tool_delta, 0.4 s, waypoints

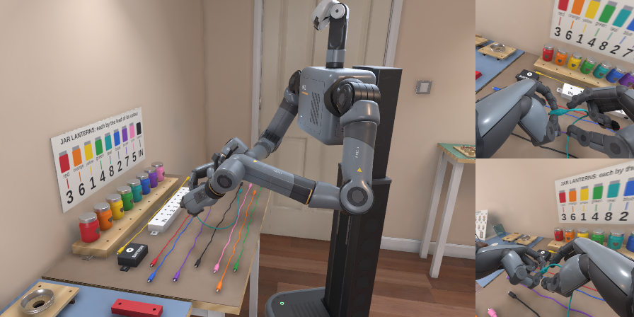R -121 466 1029, -7 70 -71, -100 -7 2, 13, tips 24 26 124, 25 67 124, 6 44 75, -13 40 67. L -130 493 993, -4 71 70, 91 -27 31, 0, tips 16 -35 107, 25 -56 109, 6 -45 63, -14 -42 57. Base. Camera 617, 0 31 95, 100 -1 0

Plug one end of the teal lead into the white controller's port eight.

R506503511500499500499t500500500i500500500m500500500r500500500 L500500500t502494498i499507497m500500500r500500500 B500500500
